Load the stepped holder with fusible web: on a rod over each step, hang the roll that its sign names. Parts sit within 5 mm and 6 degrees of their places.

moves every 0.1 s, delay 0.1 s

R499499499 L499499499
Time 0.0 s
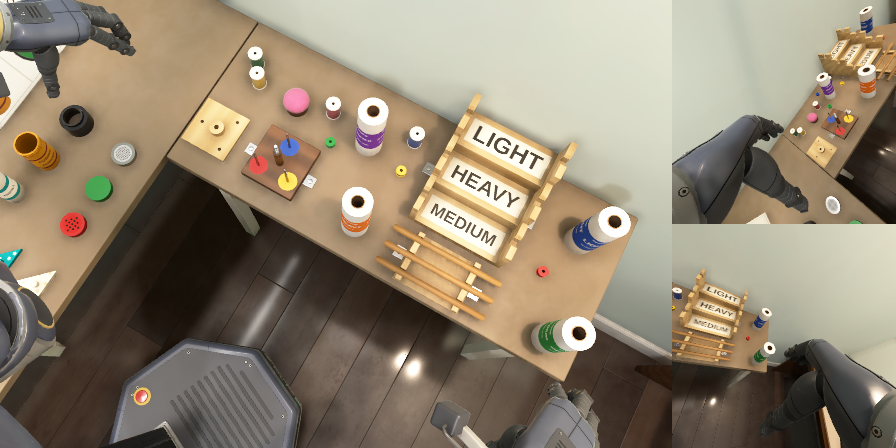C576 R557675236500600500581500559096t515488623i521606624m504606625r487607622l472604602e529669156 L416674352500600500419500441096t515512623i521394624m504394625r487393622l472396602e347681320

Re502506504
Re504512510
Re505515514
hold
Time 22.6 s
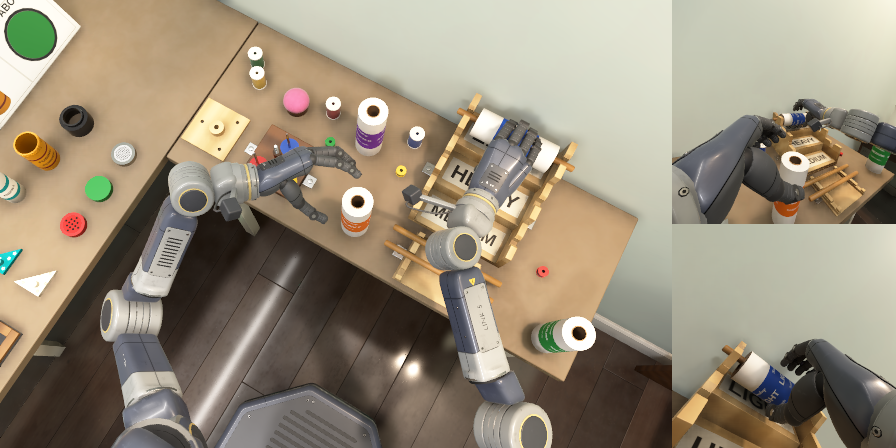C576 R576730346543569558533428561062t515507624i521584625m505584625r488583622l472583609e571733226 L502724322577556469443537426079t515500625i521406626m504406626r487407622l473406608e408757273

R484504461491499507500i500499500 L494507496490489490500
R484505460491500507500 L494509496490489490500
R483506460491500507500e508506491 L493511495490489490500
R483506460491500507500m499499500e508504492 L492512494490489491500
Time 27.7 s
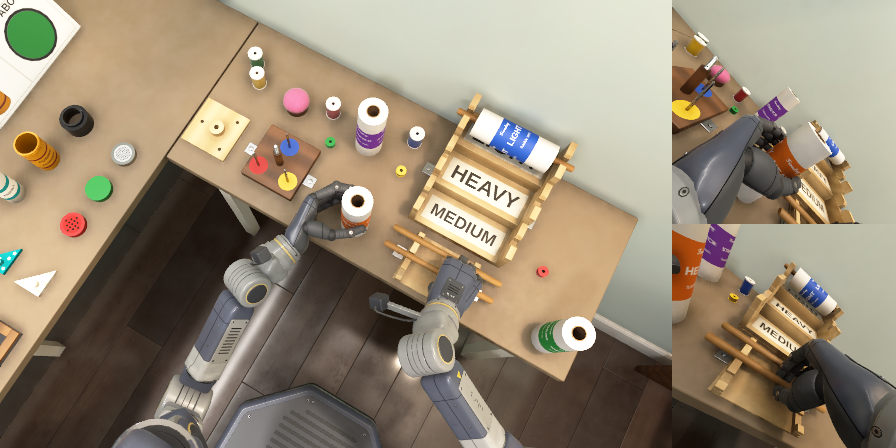C576 R553762294512597521549475584010t515535624i521559626m504561625r487559622l473558609e578757207 L511746321600500509509500400050t515487625i521421626m504422625r488422622l472419609e427789234

Rt501505498i500495498m501497499l500498500 Li500506500m500505500r500506499l500504500
Rt501511496i500490497m501495498 Li500506500m500499500r500500499l500504500
Rt502517494i500489496m500494498r500497499 Li500506500m500498500l500504500
Rm500495498 Lt500498500i500501500m500501500r500499500l500506500
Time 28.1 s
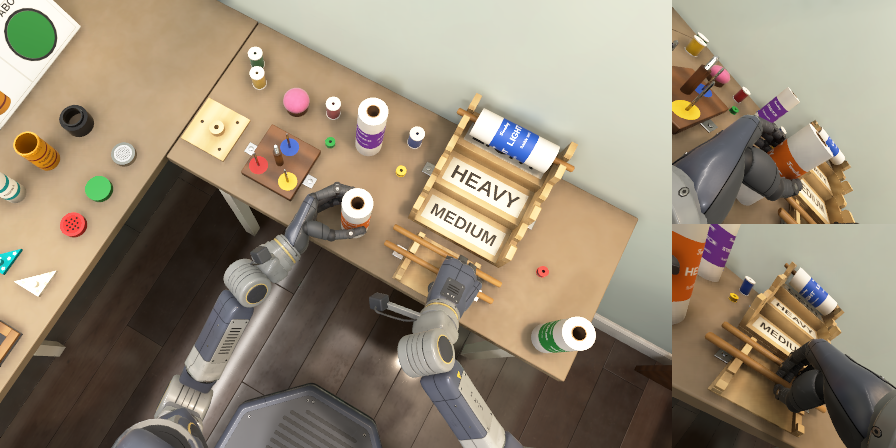C576 R553763294512597521549475584008t515537623i521559625m504560625r487560622l473556609e578757207 L511746321600500509509500400050t515490625i521427626m504425625r488425621l472424609e427789234

Rt501515495 Lt500490499i500504499m500504499l500506500
Rr501497499 Lt501483498i500507498m500506499r500501500
Lt501479497i499511497m500505498r500502500l500501500
L500498499t500481498m500505499l501501500
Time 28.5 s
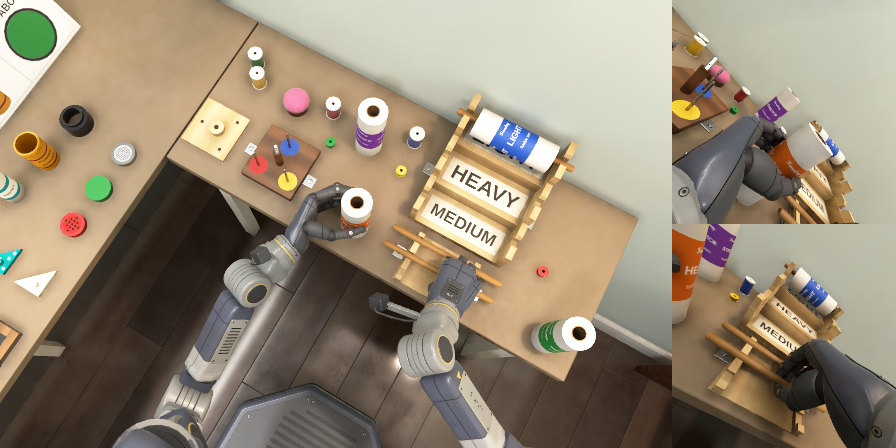C576 R553763294512597521549475584007t515537623i522559625m504559625r487560622l473556609e578757207 L511746321600500509509500400045t516487624i521428625m504427625r488425621l472428609e427789234

R499495498 L500492499501500501500t500480498i499513498m500507499r500502500l501502500e495497509
R499492498 L500485499502500503500t500481497r500502500
R499489498 L501484499505499507500t501481497
R499489498e503492504 L503487498509498511500i500512497r500502500l500501500
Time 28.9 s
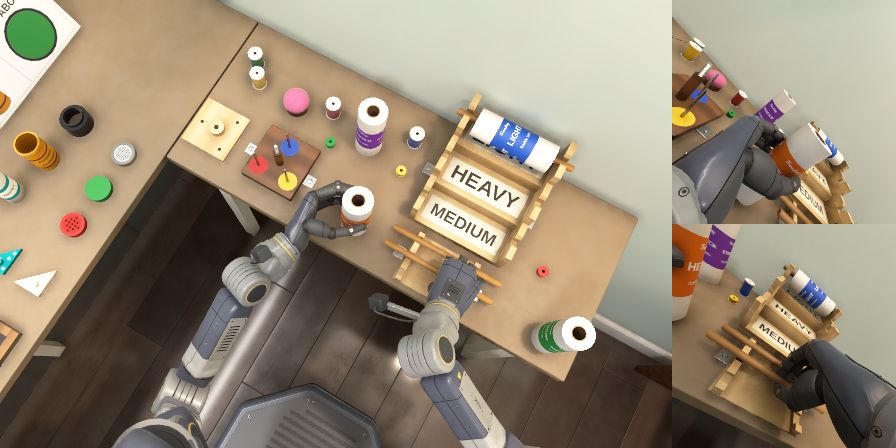C576 R552761293512597521549476584007t516537624i522559625m504559625r488559621l473556609e578756208 L511742321600504509509503400043t515486624i520429626m504428625r487427621l473429609e425788237

R500489498 L504489498510498513500
R501489498 L504489498511498514500
R503485499 L504488498511498514500
R506482499500499500500 L505487498511498514500
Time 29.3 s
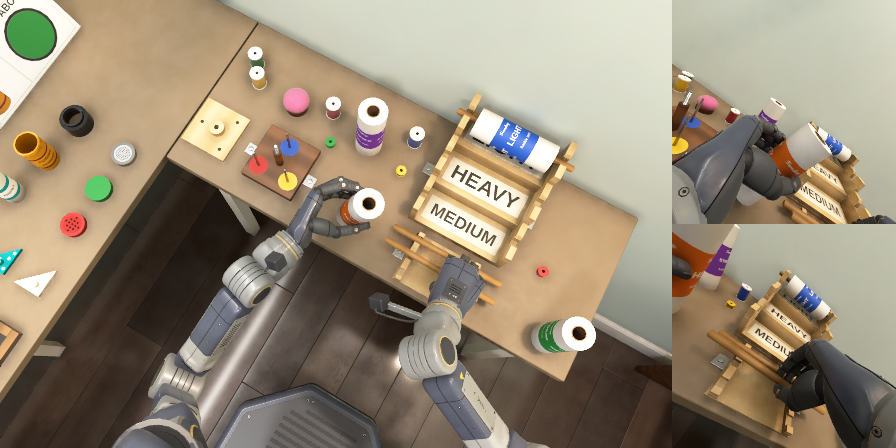C576 R552757293512597521549475584007t516537624i522559625m504559625r488559621l473556609e579753209 L512739321597519513510517402043t515487624i521429626m504429625r487427622l472429609e424785244

R508479499499499500500 L505487498511498514500
R510475499499499500500 L506487498511498514500
R510473500499499500500 L506486497511498514500e498484526
R510474500499499500500 L506485497511498514500
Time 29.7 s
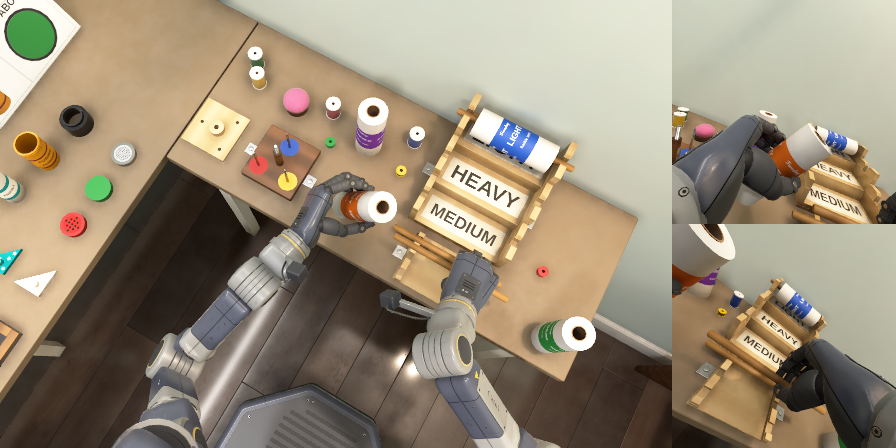C576 R556746293512597520547477585007t516537624i522559625m504559625r488559621l473556609e581748212 L515734321590539522506537407043t515487624i521429626m504429625r487427622l472429609e424781254

R509474499e506482504 L506485498511498515500
R509474499500499501500 L507485498511498515500
R509473499499499501500 L507485497511498514500
R509474499499499500500 L507485497510498514500
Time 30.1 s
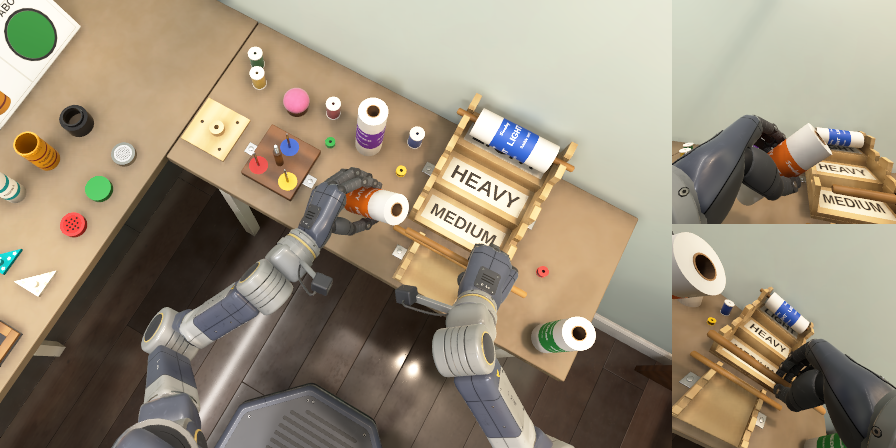C576 R560735293511598519546478586007t516537624i522559625m504559625r488559621l473556609e583740214 L517728321578553532499553415043t515487624i521429626m504429625r487427622l472429609e424773265

R509474500 L507485497511498514500
R509474500500499500500 L507485497511498514500e505475523
R509474499 L507485497511498514500e505474522
R510474499500499500500 L507485497511498514500e507473521
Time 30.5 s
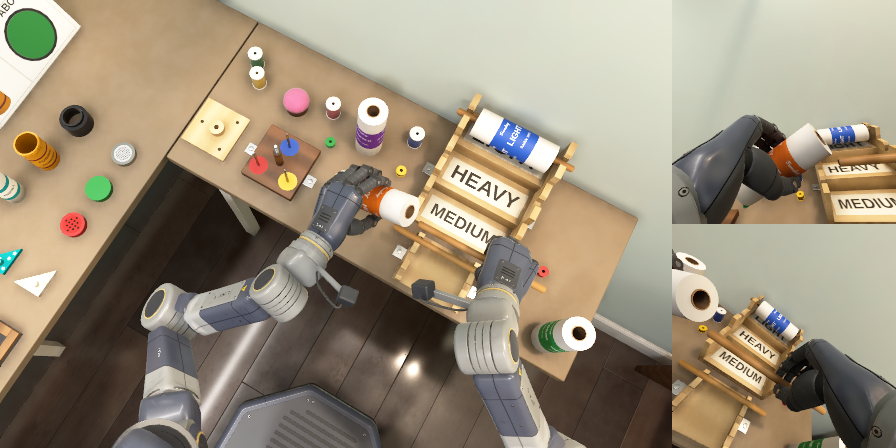C576 R564724294510598519545479587007t516537624i522559625m504559625r488559621l473556609e584733216 L520722321564563544489564424043t515487624i521429626m504429625r487427622l472429609e426763275

R509477499 L507486497511498515500e509473519
R507481499499500500500 L508486498510498515500t500480497r500502500l499502500e510473517
R505485499 L508486497510498514500e510473515
R503489499 L507486497510498513500e510476513
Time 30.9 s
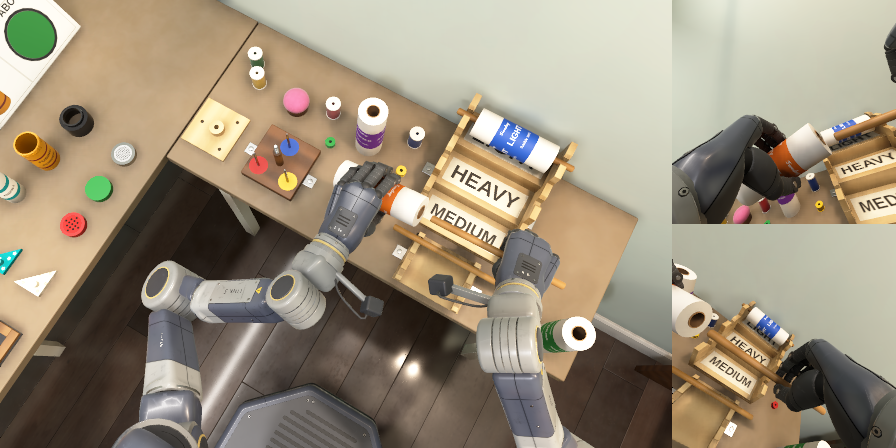C576 R568714294510598517544480587007t516537624i522559625m504559625r488559621l473556609e584725217 L523717321548567556476572435043t515487624i521429625m504429625r487427622l472430610e429751284

R501494499 L505488498508499510500r500503499l501502500e507480510
L503491498506499507500
L501495498503499504500
hold
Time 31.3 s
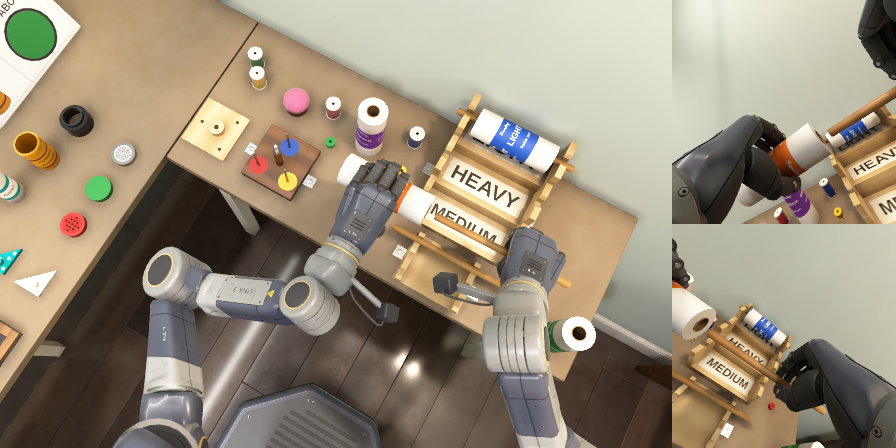C576 R569712294510598517544480587007t516537624i522559625m504559625r488559621l473556609e584723217 L524712320537567564467574442043t516487624i521429625m504429625r487428621l472430610e432742288

L500499499
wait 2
R498499499 L501499498501500501500
R496498499500502500500 L503499496502500503500
R495498500 L505499495
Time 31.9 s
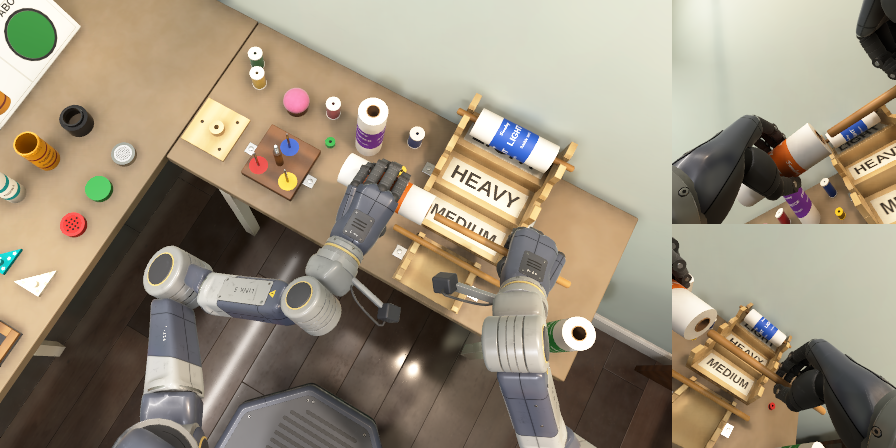C576 R568712294510598518544480587007t516537624i522559625m504559625r488559621l473556609e584723218 L525712320537567565466574442043t516487624i521429625m504429625r487428621l472430610e433741289

R494500501 L506499494
R491500503 L510499492t498480497r500501500l500502499
R488500505 L515499490
R486500507 L518499488
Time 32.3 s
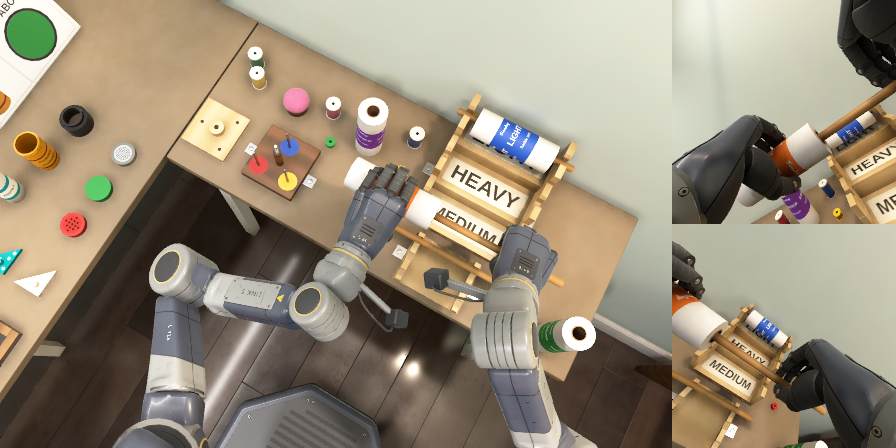C576 R566712295511598517546480586007t516537624i522559625m504559625r488559621l473556609e582722219 L528712318535567565464574443043t516487624i521429625m504429625r487428621l472431609e437740289

R485500508 L520499487e520492502
R485500508 L519498487
R487500506 L516499489
R490500504 L511499492
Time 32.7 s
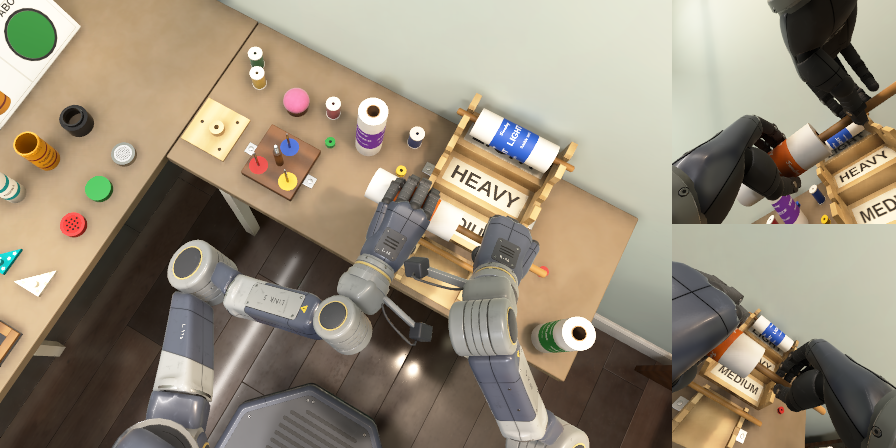C576 R560713298510598517546480587007t516537624i522559625m504559625r488559621l473556609e579721223 L535712314535567565464574443043t515487624i521429625m504429625r487428622l472431609e445737290

R494499502 L506499495
R497499500
hold
hold
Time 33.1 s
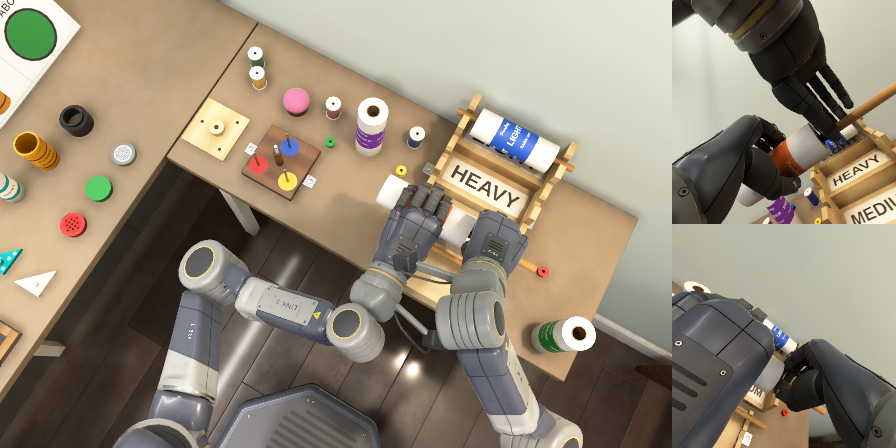C576 R557713300511598517546480586007t516537624i522559625m504559625r488559621l473556609e577721225 L540712311535567565464574443043t515487624i521429625m504429625r487428622l472431609e449737290

R500500499t501508497i499495498m500498499r500499500
R500501499t499500500i500499500m500499500r500499500
Rt500498500i500501500m500502500r500502500l500502500
R501500498t500498500i500503500m500503500r500503500l500503500e503497498
R505500496499497500500t500497500i500504500m500504500r500505500l500505500
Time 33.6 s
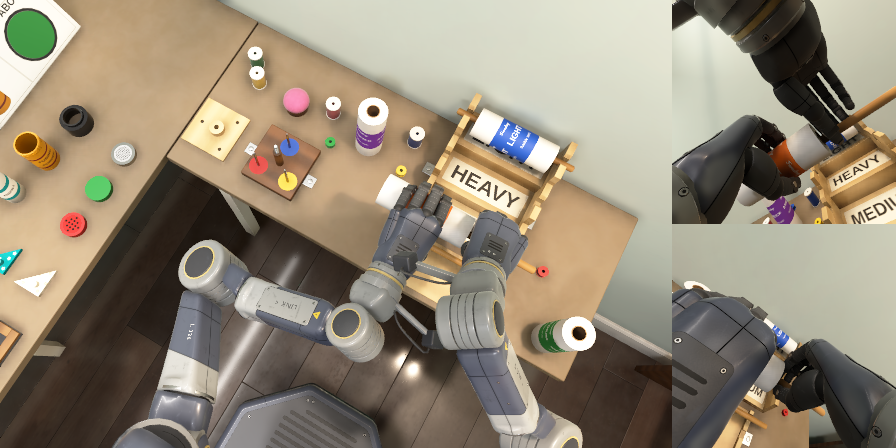C576 R557713300510598517546480587010t516535624i522560626m504560625r488559621l473556609e577721224 L540712311535567565464574443043t515487624i521429625m504429625r487428622l472431609e449737290

R511501492498492500500t500492500i500508500m500508500r500508500l499510500
R522505486498487501500t500484500i500515500m500514500r500516500l500518500
R533508480497485501500t500477500i500521500m500517500r500520500l500522501
R539510475496484501500t499474501i500524500m500521501r500524500l500526498
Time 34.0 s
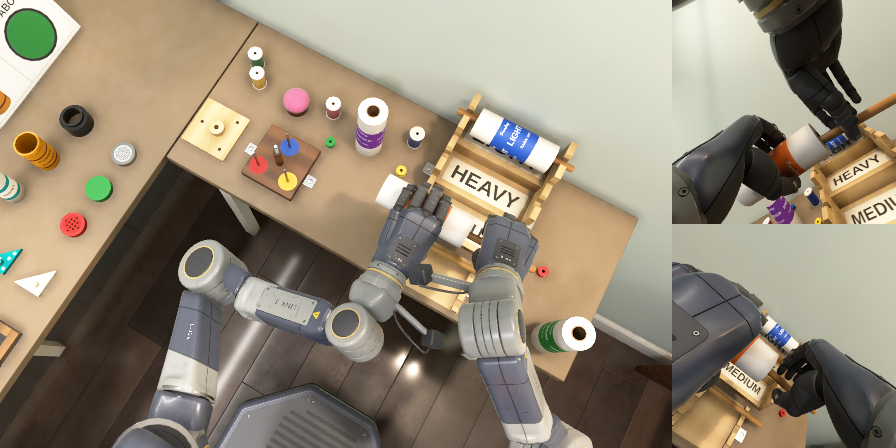C576 R562714297508598516536482592027t516527624i522569625m504569625r488569622l472568610e582723220 L539712311535567565464574443043t515487624i521429625m504429625r487428622l472431609e449737290

R539510473496483501500m500518500r500516500l500518497
R537510472497483501500t500490500m500512500r500510500
R534509473497484501500l500503499
R525508474496484501500e512508478
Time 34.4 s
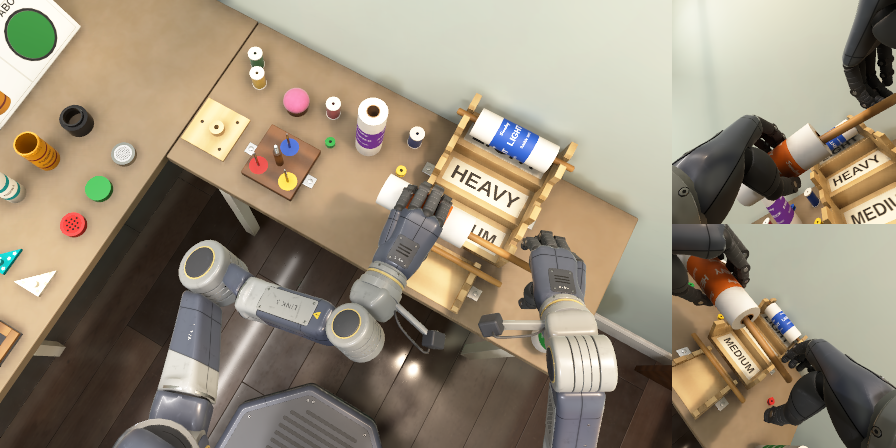C576 R579719286503599512512487598076t515501625i522592626m504592625r488593622l472594607e591731208 L540712311535567565464574443043t515487624i521429625m504429625r487428622l472431609e449737290

R514505475496483501500 Lt497480497i500510498r500502499
R503502479496483500500 L500499499
R495500484497484500500 L501499498
R496498493498484500500 L504499496
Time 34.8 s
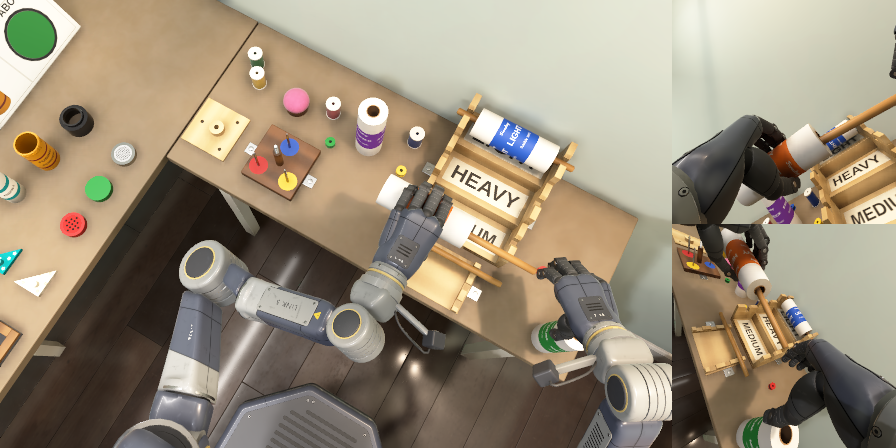C576 R586722275500600507487493599078t515500625i522593625m504593625r488594622l472595607e595734200 L540712311535567565464574443043t515487624i521429625m504429625r487428621l472430609e449737290

R501497500499483500500 L510499493
R502496503499483500500 L519499488e520493498
R501495505500483500500e501484504 L525499484e526491497
R501494505500484500500e503482501 L526499482e527492495
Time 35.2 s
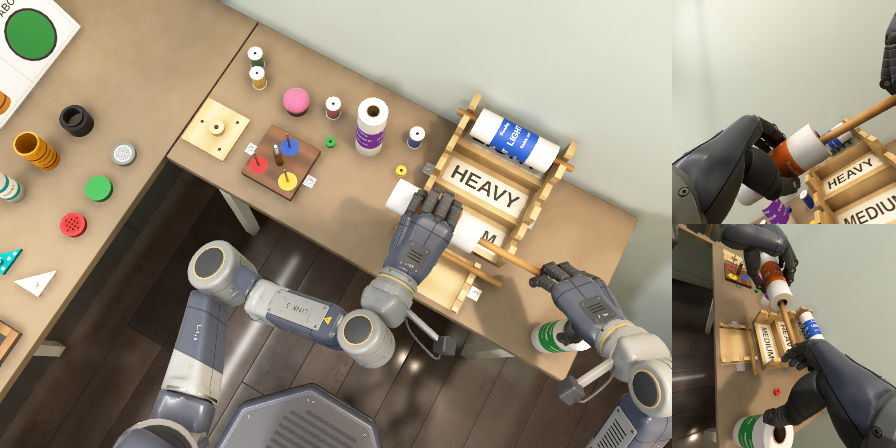C576 R586721274498600505463495593078t515500625i522593625m504593625r488594622l472595607e595731202 L545712308535567565464574443043t514487624i521429625m504429625r487428621l472430609e455735289

R502496503500487500500e501485503 L524499484
R500497501500493500500e499493503 L517499488
R499499500 L510499492
L504499496
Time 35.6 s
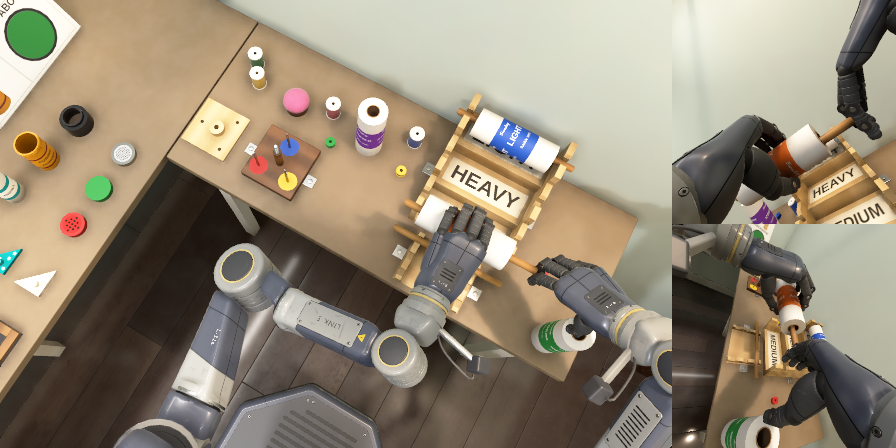C576 R587719276497600504446495584078t515500625i522593625m504593625r488594622l472595607e595725203 L555713302535567565464574443043t514487624i521429625m504429625r487428621l472430609e465732287

R500499499 L501500500
R508497494 L505505510498501500500
R516495489500501501500 L511512521497501501500
R517495488501504505500 L516519531496500502500
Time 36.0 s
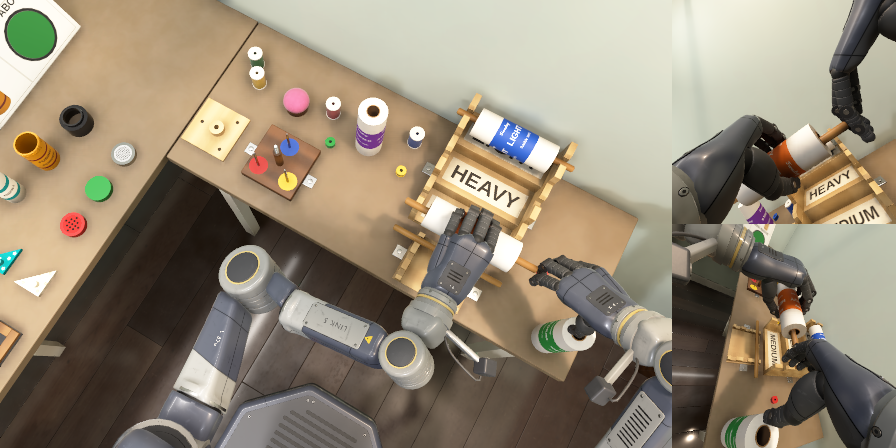C576 R588719275497600505446495584078t515500625i522593625m504593625r488594622l472595607e596725202 L558714303535568564464573442043t514487624i521429625m504429625r487428621l472430609e466732287

R513496489503507509500 L520524536496500502500t499480497e503504498
R510497490503509511500 L521525538496500502500e504502498
R507497491503509512500 L521524539496500502500e508500497
R506498491504509513500 L521522539497500502500e511498496
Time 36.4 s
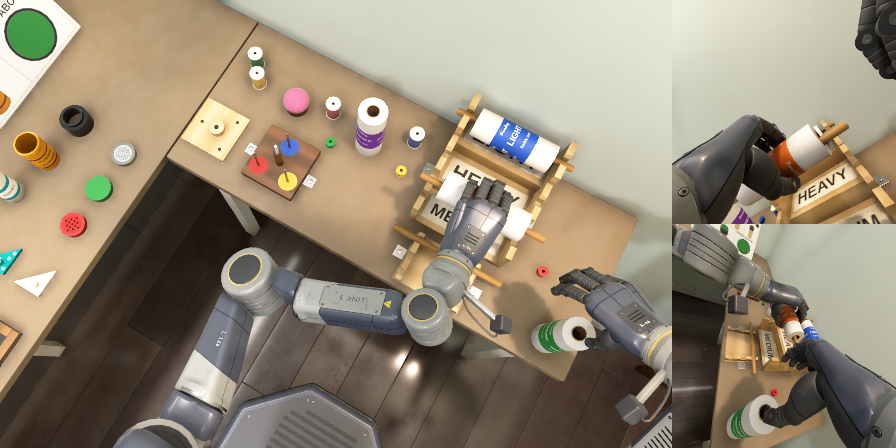C576 R594718271486599508455486588078t515500625i522593625m504593625r488594622l472595607e598727198 L567724318533573560462568438043t514487624i521429625m504429625r487428621l472430609e467734286

R506499492504510513500 L519519535497500502500
R506499492503510512500 L512517523
R504500492503509512500 L505517510
R504500492503509512500 L501518503
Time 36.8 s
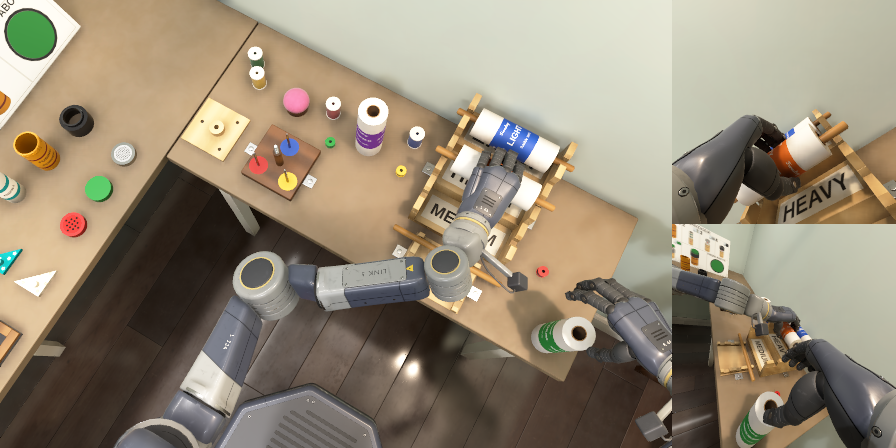C576 R597717268469594517472474592078t515500625i522593625m504593625r488594622l472595607e598735193 L575734333530577557460564435043t514487624i521429625m504429625r487428621l472430609e472734284

R504500493503508511500 L499518500
R503501495502506508500 L499516498
R501501496501504505500 L498512499
L498506499
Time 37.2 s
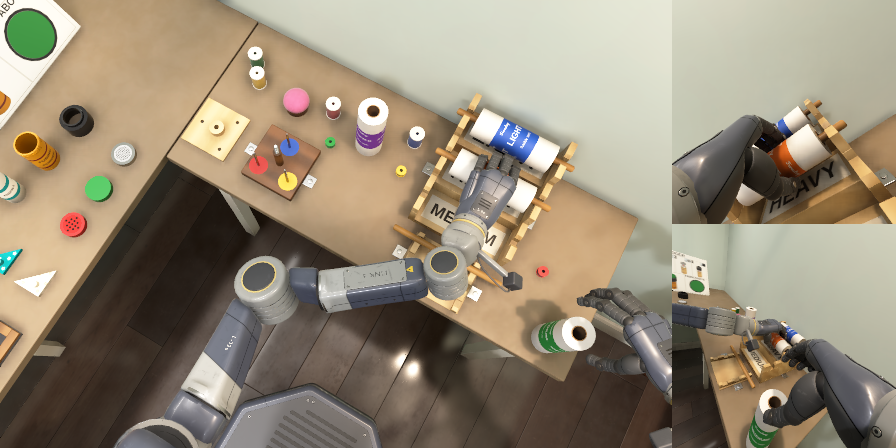C576 R599717265457587525488467594078t515500625i522593625m504593625r488594622l472595607e597741190 L575742334530576557460564435043t514487624i521429625m504429625r487428621l472430609e472738283

hold
R499499500500500500500
R499499500
Re501499497
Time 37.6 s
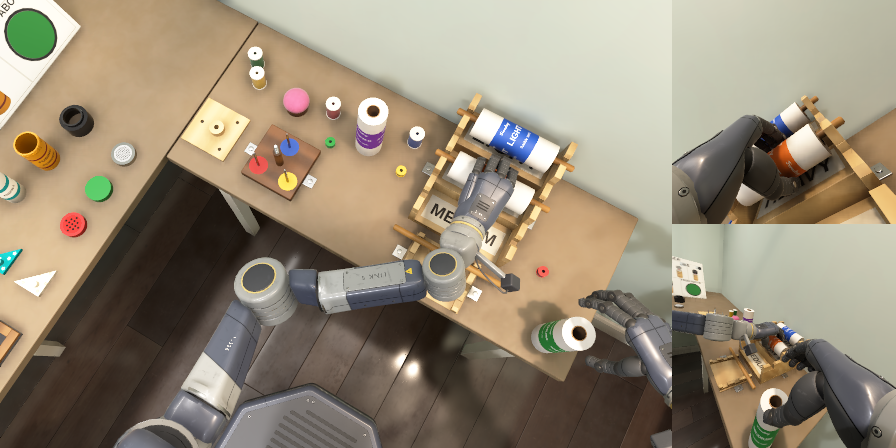C576 R599717265456586526490467594078t515500625i522593625m504593625r488594622l472595607e597742189 L575744333531576557460565435043t515487624i521429626m504429625r487428621l472430609e471739283

hold
hold
L497498500
hold
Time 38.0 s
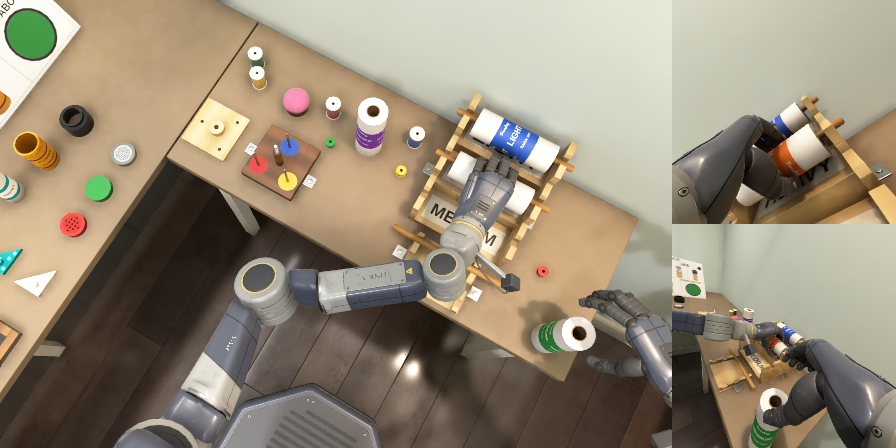C576 R599717265456586526490467594078t515500625i522593625m504593625r488594622l472595607e597742189 L575744333531576557460564435043t515487624i521429626m504429625r487428621l472430609e471739283

hold
hold
R500500497501503503500 L499500499t500490499i500505499m500503499r500501500l500501500
R502501494502505506500 L498501499t499500500i500501500m500501500r500501500l500500501
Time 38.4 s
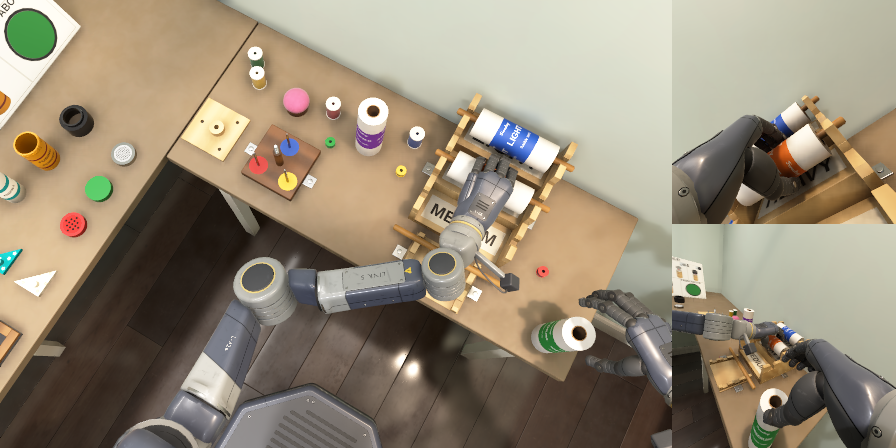C576 R599717265456586526490467594078t515500625i522593625m504593625r488594622l472595607e597742189 L575743334531576557460564435043t515487624i521429626m504429625r487428621l472430609e471739283

R504503492503508510500 L498501498t500501500i500498500m500498500r500498500l500498500
R504505491503510513500 L497500497t500502500i500497500m500497500r500497500l500497500
R505506490504510514500 L496497494t500503500i500497500m500496500r500496500l500497499
R506507490504510514500 L494492492t500507500i500490500m500490500r500492500l500489500
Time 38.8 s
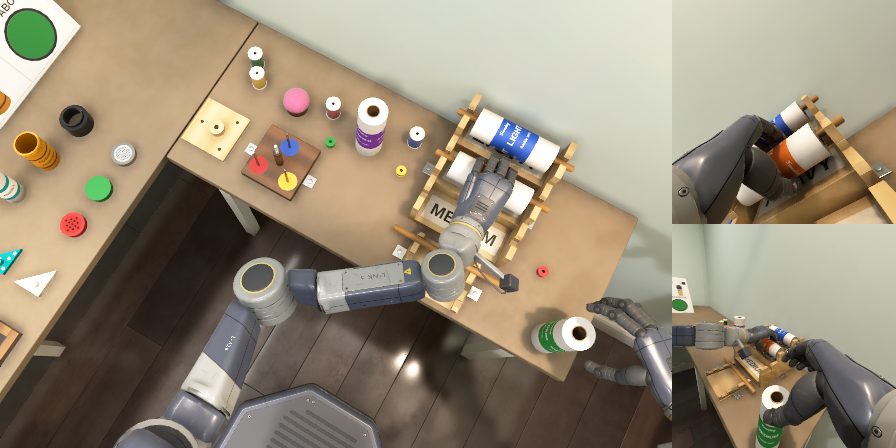C576 R601719262447578535506463593078t515500625i522593625m504593625r488594622l472595607e595749185 L575744333531576557460565435048t515489624i521426626m503426626r487425621l472428609e471740283

R506508491504511514500 L494489491t500504500i500490499m501490499r500490500l501488500e497495503
R506509492503511514500 L493486490t500499500i500491499m501492499r500493500l501492500
R506509491503510514500 L493485490i500498500m500498500l501496500
R506510491504510513500 L492486490499500500500t500497500i500501500m500501500r501500500l500497500
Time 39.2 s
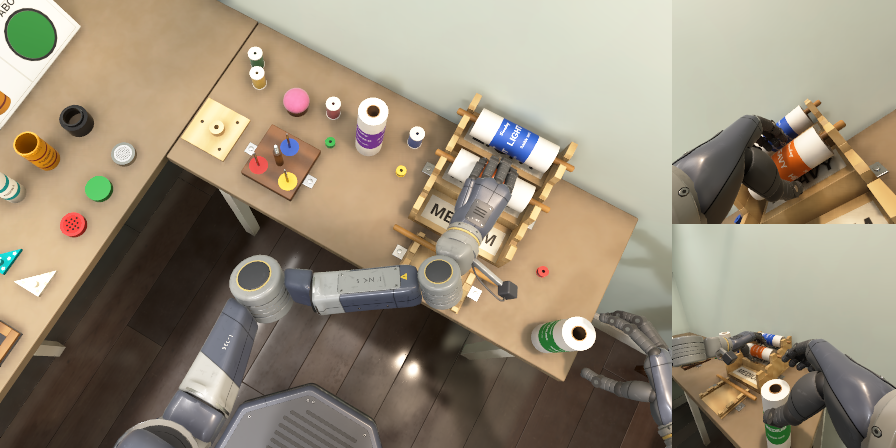C576 R604722259439563548529461587078t515500625i522593625m504593625r488594622l472595607e590760181 L573740329531576557460565435064t515494625i521414625m504415625r487415622l473416609e469739284

R506510491504511513500 L489490487497500502500
R505511491504511514500 L485494484494500503500i500501500m500501500
R504512490504511514500 L483497482492500504500i500501500
R503512490503510514500 L482499481491500504500e496496503
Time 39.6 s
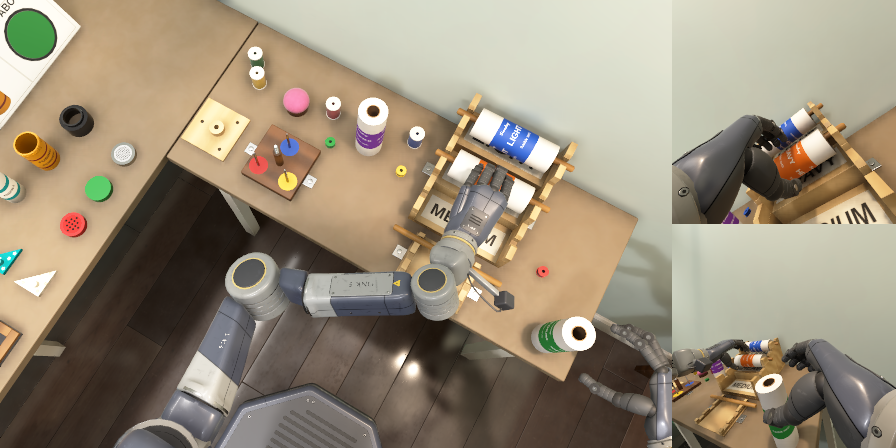C576 R607726255436546562551465579078t515500625i522593625m504593625r488594622l472595607e582770177 L568736324529580553458560432060t515491625i521415625m504416625r488415622l473413609e468738285

R503513491503510514500 L482500480491499504500
R503514491504511514500 L481501480491499505500
R502514490504511514500 L482502479491500505500
R501514490504510514500 L482502480491500505500
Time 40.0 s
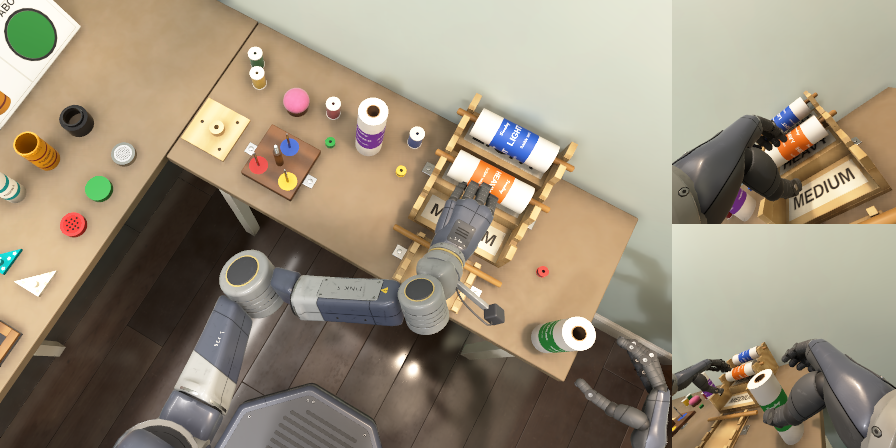C576 R609732252439529574570474567078t515500625i522593625m504593625r488594622l472595607e571779174 L560736315523588542455548425060t515491625i521416625m504416625r488415622l473413609e466737286

R499516491504510513500 L482503480491500505500
R498517492503510513500 L482504481492500504500
R497516492503510514500 L484505483492500504500e498499501
R497515492504510513500 L486503486493499504500
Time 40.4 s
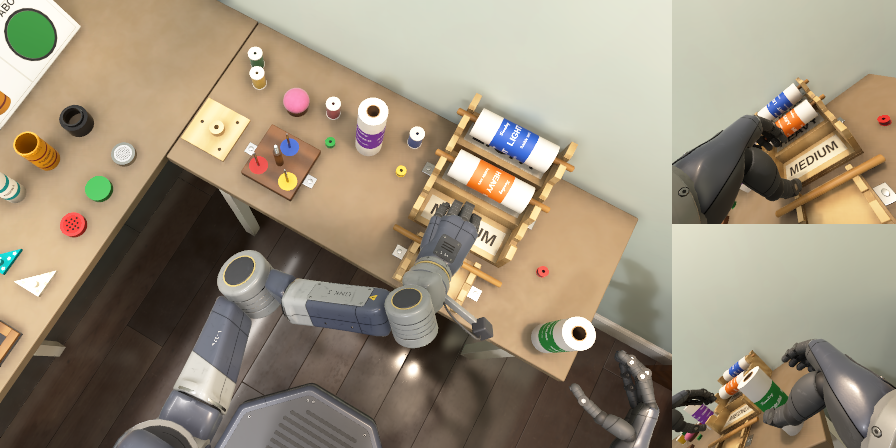C576 R610738248448512584583487554078t515500625i522593625m504593625r488594622l472595607e558786171 L553738305517594530452535419060t515491625i521416625m504416625r488415622l473413609e465738286

R497512493503508510500 L489501489495499503500
R498508495502506507500 L492501491496500502500
R499504497501503504500 L496500495
hold
